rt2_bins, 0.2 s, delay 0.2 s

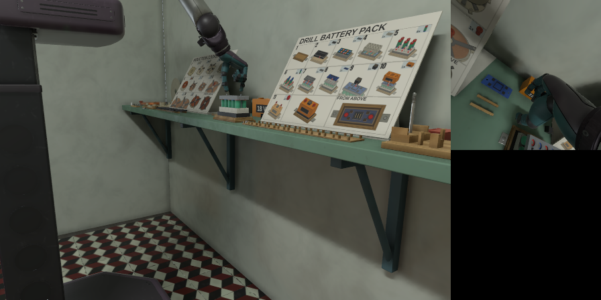R 585 121 907, 1 0 -100, 100 -1 1, 32, tips 15 15 124, 15 79 125, 6 44 74, -10 40 66, -21 39 60. Base. Camera -65 -871 907, 52 83 -19, 85 -53 0

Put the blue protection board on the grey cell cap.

0 139 144 114 128 128 127 171 128 128 128 128 128 128 128 128 128 128 128 128 128 128 128 128 128 128
